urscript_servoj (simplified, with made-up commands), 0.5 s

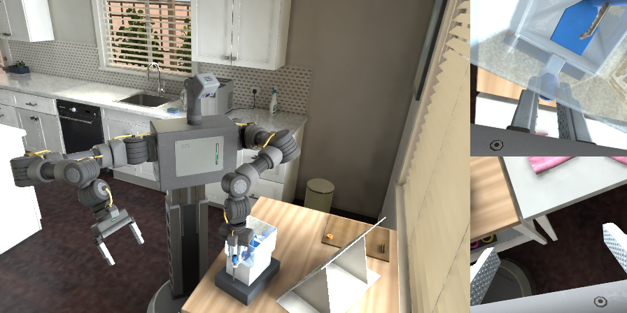R joints 100 76 -85 130 -67 -1 -69, 479 -354 283, 47 33 -82, 58 -82 0, 110. L joints 108 -2 -116 87 -65 20 134, 523 10 188, 0 0 -100, 71 71 0, 19. Torso joints 814. Base. Camera 1372 -379 1016, -83 36 -42, 38 92 4
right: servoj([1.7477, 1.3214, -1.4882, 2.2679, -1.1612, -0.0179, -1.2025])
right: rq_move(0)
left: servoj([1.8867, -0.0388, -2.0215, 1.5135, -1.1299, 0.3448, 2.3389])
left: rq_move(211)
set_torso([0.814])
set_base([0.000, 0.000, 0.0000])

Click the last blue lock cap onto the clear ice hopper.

left: servoj([1.8783, -0.0412, -2.0247, 1.5097, -1.1270, 0.3390, 2.3375])
left: rq_move(255)
